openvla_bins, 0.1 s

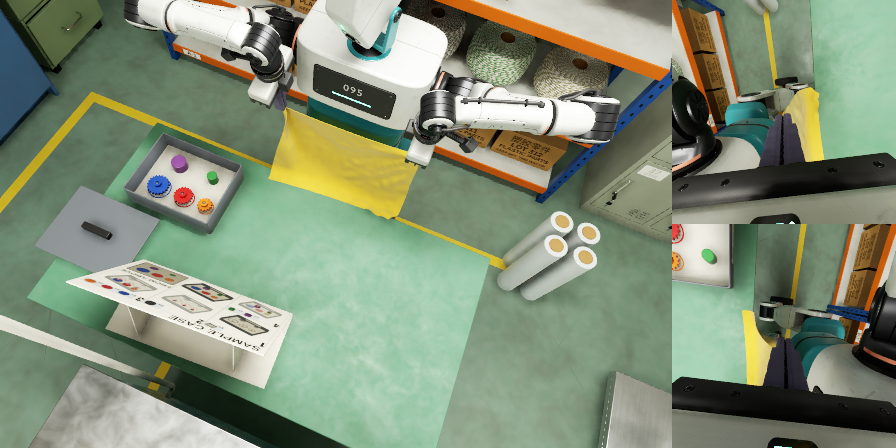R -136 -296 1121, 2 18 98, 41 -90 15, 1. L 193 -160 1088, 3 18 98, -37 91 -16, 2. Base. Camera 1171, 8 -41 -91

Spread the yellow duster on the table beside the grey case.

124 138 138 127 128 134 1 124 139 138 127 126 123 0 128 128 128
